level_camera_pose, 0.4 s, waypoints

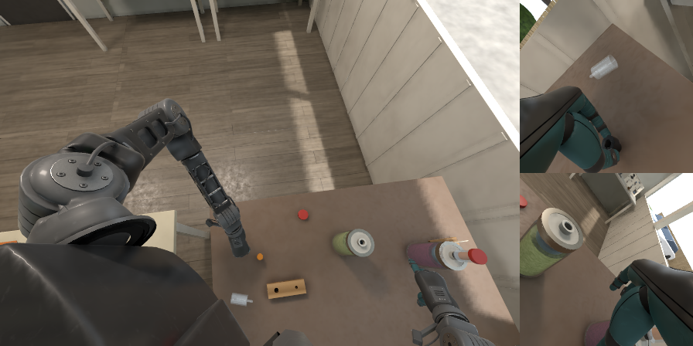R 489 703 -93, 34 94 1, 2 -1 100, 72, tips 15 -12 123, 15 106 123, 7 43 74, -10 41 66. L -73 890 13, 17 99 4, -23 0 97, 9, tips 16 -30 124, 15 -63 125, 7 -45 63, -10 -42 56. Base. Head 52 69. Camera 921, 0 93 36, 100 0 0
R622676227534594501502499600072t500500500i500500500m500500500r500500500 L482722253517599504477500597009t500500500i500500500m500500500r500500500 B500500500 E500500

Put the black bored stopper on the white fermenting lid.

Rt501500500r500500499 L513698254516599505471500596000t501483494i502515495
